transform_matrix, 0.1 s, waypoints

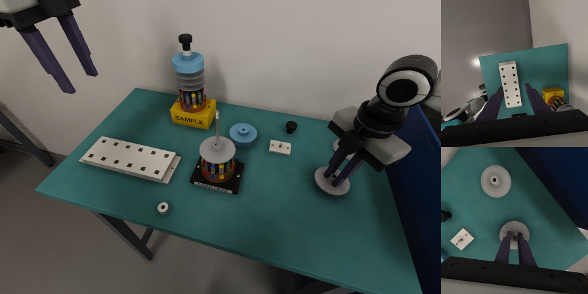R 445 -247 37, 0 0 -100, -88 -47 0, 18. L 523 340 228, 0 0 -100, 98 -19 0, 60. Base. Head 5 49. Camera 148 6 461, 66 5 -75, 8 -100 0
right matrix: 0.469 -0.883 0.001 0.445 -0.883 -0.469 -0.001 -0.247 0.002 0.000 -1.000 0.037; gripper: 0.018
left matrix: 0.195 0.981 0.000 0.523 0.981 -0.195 0.001 0.340 0.001 0.000 -1.000 0.228; gripper: 0.060
base: 0.000 0.000 0.000
head: 0.081 0.849

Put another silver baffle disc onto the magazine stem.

right matrix: 0.466 -0.885 0.002 0.445 -0.885 -0.466 -0.004 -0.247 0.004 0.000 -1.000 0.048; gripper: 0.000
left matrix: 0.194 0.981 -0.005 0.523 0.981 -0.194 0.001 0.340 0.000 -0.005 -1.000 0.227
base: 0.000 0.000 0.001
head: 0.088 0.848
